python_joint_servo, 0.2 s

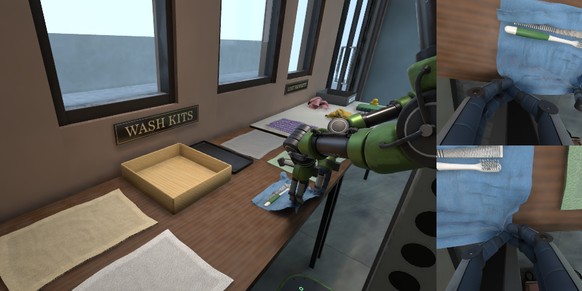R joints -29 -34 96 47 -50 91, 172 -98 33, 1 0 -100, 2 -100 0, 0, tips 0 -5 145, 12 4 147, -12 4 147. L joints -34 -34 104 42 -53 104, 189 75 77, 0 0 -100, 1 -100 0, 0, tips 0 4 143, 12 -2 145, -12 2 144. Torso joints 842. Base. Camera -16 749 546, 58 -71 -41, -76 -64 4
right.servo_j([-0.515, -0.592, 1.668, 0.821, -0.877, 1.587])
right.gripper.move(0.000)
right.move_thumb(0.000, -0.005, 0.145)
right.move_index(0.012, 0.004, 0.147)
right.move_middle(-0.012, 0.004, 0.147)
left.servo_j([-0.597, -0.591, 1.816, 0.730, -0.922, 1.813])
left.gripper.move(0.000)
left.move_thumb(0.000, 0.004, 0.143)
left.move_index(0.012, -0.002, 0.145)
left.move_middle(-0.012, 0.002, 0.144)
torso.move(0.842)
base.move(0.000, 0.000, 0.000)

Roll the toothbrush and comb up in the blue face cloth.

right.servo_j([-0.517, -0.583, 1.628, 0.839, -0.855, 1.560])
right.move_thumb(0.000, 0.024, 0.126)
right.move_index(0.012, -0.018, 0.133)
right.move_middle(-0.012, -0.019, 0.133)
left.servo_j([-0.611, -0.589, 1.795, 0.737, -0.901, 1.809])
left.move_thumb(0.000, -0.020, 0.127)
left.move_index(0.012, 0.018, 0.134)
left.move_middle(-0.012, 0.019, 0.134)
